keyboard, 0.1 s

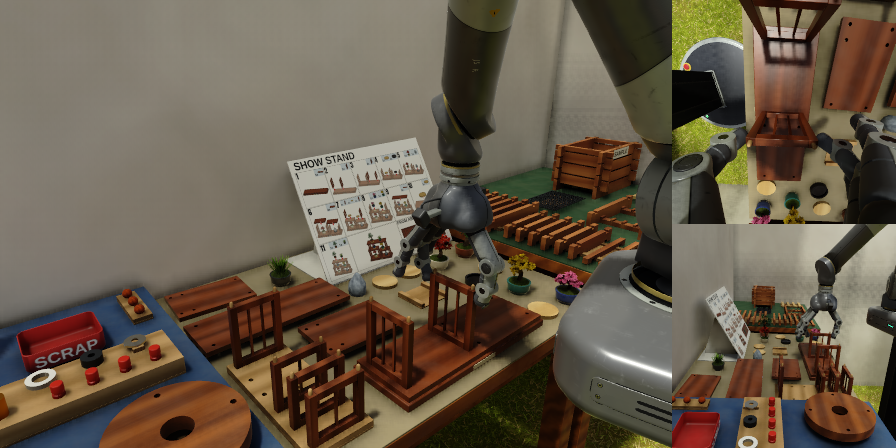R 187 385 743, 0 100 1, -62 -1 78, 91, tips 0 -61 176, 30 95 177, 0 54 178, -30 94 176. Base. Camera 524, -1 35 94, 100 3 0

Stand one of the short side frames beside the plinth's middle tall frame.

> a1 r17 s1 x1
